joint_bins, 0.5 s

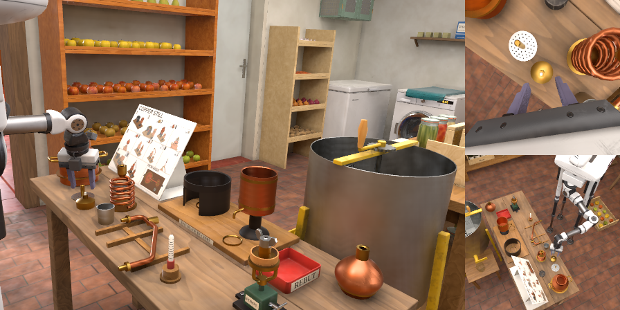R joints -71 83 92 102 106 81 -52, 762 179 85, 21 6 -98, 32 -95 1, 50. Torso joints 593. Base. Camera -240 -615 567, 92 28 -28, 31 -95 6

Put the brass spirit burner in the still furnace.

131 125 131 121 131 124 131 116 128 128 128 128
